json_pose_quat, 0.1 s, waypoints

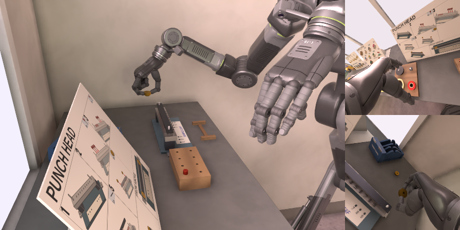R 315 -589 113, 1 -1 -100, 98 -19 1, 12, tips 17 27 107, 18 65 108, 7 45 63, -10 42 56, -22 42 51. L 413 26 259, 0 0 -100, -100 0 0, 96, tips 15 12 123, 21 -106 124, 4 -106 125, -13 -107 122, -28 -104 102. Base. Camera 810 281 462, -53 -75 -40, -82 58 -1
{"right": {"position": [0.315, -0.589, 0.113], "rotation": [0.006, 0.773, 0.635, 0.003], "gripper": 0.012, "thumb": [0.017, 0.027, 0.107], "index": [0.018, 0.065, 0.108], "middle": [0.007, 0.045, 0.063], "ring": [-0.010, 0.042, 0.056], "little": [-0.022, 0.042, 0.051]}, "left": {"position": [0.413, 0.026, 0.259], "rotation": [0.000, 0.707, -0.707, -0.001], "gripper": 0.096, "thumb": [0.015, 0.012, 0.123], "index": [0.021, -0.106, 0.124], "middle": [0.004, -0.106, 0.125], "ring": [-0.013, -0.107, 0.122], "little": [-0.028, -0.104, 0.102]}, "base": [0.000, 0.000, 0.000]}

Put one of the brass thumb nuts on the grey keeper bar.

{"right": {"position": [0.279, -0.568, 0.094], "rotation": [0.000, 0.765, 0.644, 0.003], "gripper": 0.000, "thumb": [0.018, 0.035, 0.103], "index": [0.019, 0.055, 0.103], "ring": [-0.010, 0.042, 0.057]}, "left": {"position": [0.413, 0.025, 0.259]}}
